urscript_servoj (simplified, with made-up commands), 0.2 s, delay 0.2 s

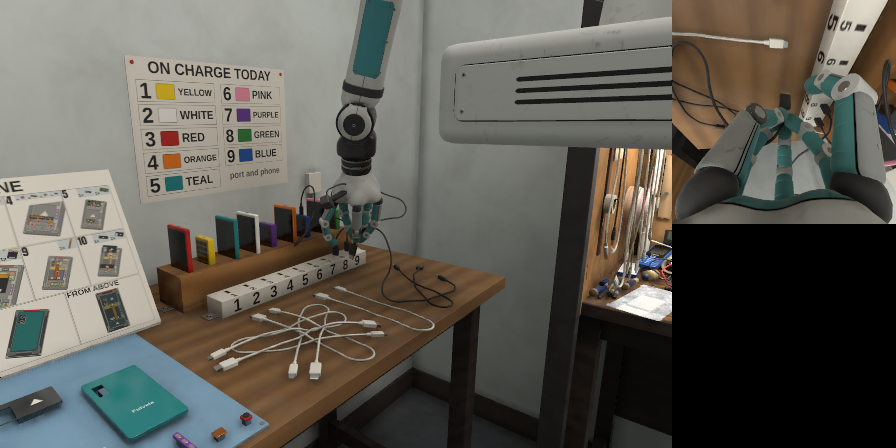R joints 14 49 111 -47 12 81, 559 -159 108, 17 -19 -97, 64 -73 25, 0, tips 0 -6 144, 48 -16 147, 5 6 143, -6 10 146, -9 -1 147. Torso joints 851. Base. Camera -31 560 354, 65 -72 -23, -74 -67 -1
servoj([0.2377, 0.8602, 1.9300, -0.8254, 0.2042, 1.4151])
rq_move(254)
set_thumb([0.000, -0.006, 0.144])
set_index([0.048, -0.016, 0.147])
set_middle([0.005, 0.006, 0.143])
set_ring([-0.006, 0.010, 0.146])
set_little([-0.009, -0.001, 0.147])
set_torso([0.851])
set_base([0.000, 0.000, 0.0000])

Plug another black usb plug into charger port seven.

servoj([0.2067, 0.9495, 1.7458, -0.7297, 0.2639, 1.1532])
rq_move(255)
set_thumb([0.000, 0.009, 0.134])
set_middle([-0.003, -0.004, 0.134])
set_ring([0.002, -0.002, 0.138])
set_little([0.005, 0.001, 0.139])
set_base([0.000, 0.000, 0.0002])
